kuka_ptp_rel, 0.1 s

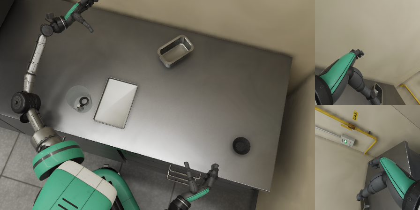R joints 57 53 -28 137 27 -58 153, 543 -95 307, 54 83 13, 82 -50 -27, 96, tips 15 -12 123, 21 106 124, 4 106 125, -13 107 122, -28 104 102. L joints -36 74 80 73 121 -44 32, 485 686 313, 81 -55 -19, -57 -81 -12, 96, tips 15 32 110, 21 -126 111, 4 -127 112, -13 -127 108, -29 -120 90. Torso joints 171. Camera 324 -158 1481, 16 28 -95, 87 -48 0

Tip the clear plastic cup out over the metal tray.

L: PTP_REL {A1 1.82, A2 -1.47, A3 -2.83, A4 -1.40, A5 3.95, A6 -3.38, A7 -5.34}
